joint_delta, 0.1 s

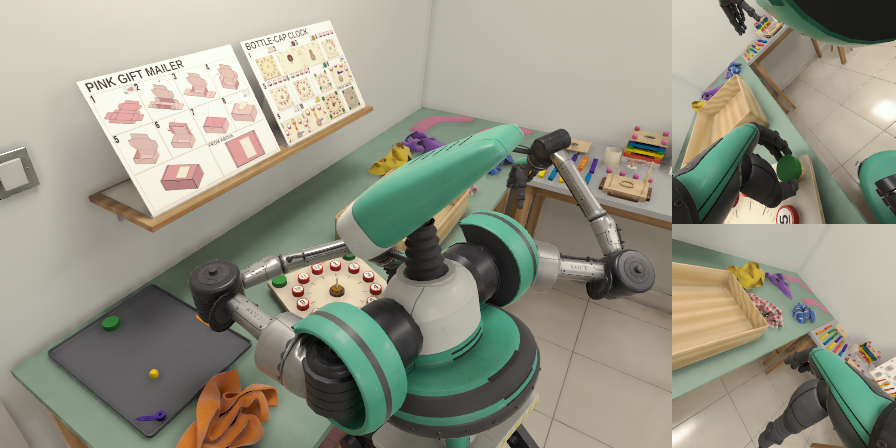R joints 125 139 -68 126 -101 95 -151, 223 -587 206, 1 2 -100, 65 -76 -1, 96, tips 15 -12 123, 21 106 124, 4 106 125, -13 107 122, -28 104 102. L joints 104 11 -86 124 72 -62 33, 275 -167 74, -1 1 -100, -10 99 1, 31, tips 15 -23 124, 24 -69 125, 6 -69 125, -10 -42 56, -22 -42 51. Torso joints 135. Base. Camera -239 528 824, 61 -57 -55, -68 -73 1

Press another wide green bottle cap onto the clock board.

Rt500500500 L495501494498493506496485t503474492i498515496m500513495r500500500l501501501 B500500500
